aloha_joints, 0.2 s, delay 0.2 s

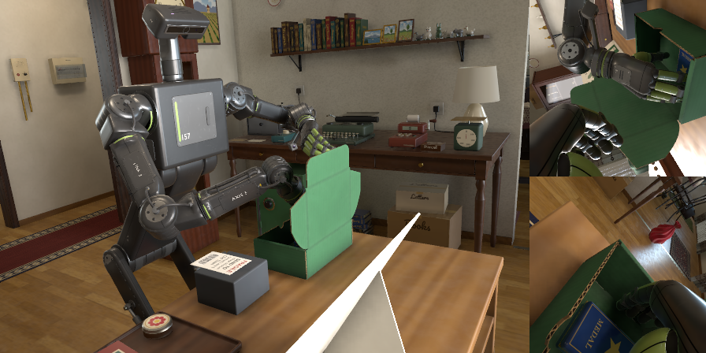R joints 41 15 -48 92 55 -74 -45, 477 17 38, 23 -4 -97, -1 100 -4, 94, tips 15 -8 124, 21 101 125, 4 101 125, -13 101 121, -27 98 105. L joints 20 69 -27 138 49 -36 -47, 448 186 218, 88 1 -48, -1 100 0, 57, tips 15 -10 124, 21 -83 125, 4 -82 125, -12 -83 122, -27 -85 109. Torso joints 420. Base. Camera 1059 -903 490, -60 76 -25, 79 60 -7
[0.355, 1.206, -0.469, 2.407, 0.863, -0.631, -0.819, 0.59, 0.015, -0.010, 0.124, 0.021, -0.083, 0.125, 0.004, -0.082, 0.125, -0.012, -0.083, 0.122, -0.027, -0.085, 0.109, 0.717, 0.266, -0.837, 1.605, 0.955, -1.297, -0.781, 0.98, 0.015, -0.008, 0.124, 0.021, 0.101, 0.125, 0.004, 0.101, 0.125, -0.013, 0.101, 0.121, -0.027, 0.098, 0.105, 0.420, 0.000, 0.000, 0.000]

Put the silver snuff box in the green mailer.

[0.354, 1.206, -0.469, 2.409, 0.861, -0.632, -0.817, 0.59, 0.015, -0.010, 0.124, 0.021, -0.083, 0.125, 0.004, -0.082, 0.125, -0.012, -0.084, 0.122, -0.027, -0.085, 0.109, 0.849, 0.249, -0.732, 1.530, 1.201, -1.518, -0.708, 0.97, 0.015, -0.008, 0.124, 0.021, 0.101, 0.125, 0.004, 0.101, 0.125, -0.013, 0.101, 0.121, -0.027, 0.101, 0.104, 0.420, 0.000, 0.000, 0.000]
